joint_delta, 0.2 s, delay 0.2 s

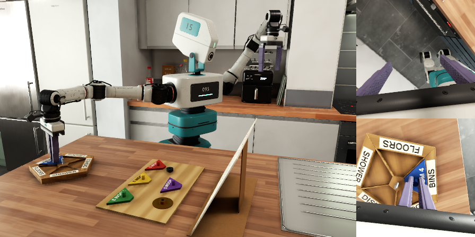R joints 77 115 -77 63 -89 94 -150, 100 -784 39, -5 -3 -100, -99 -15 5, 14. L joints -16 147 52 79 144 -113 36, 363 250 376, 0 0 -100, 0 -100 0, 128. Torso joints 355. Base. Camera 1263 -991 488, -78 57 -25, 59 81 0

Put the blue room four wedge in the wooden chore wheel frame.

R516507487485523492479487 B500500500
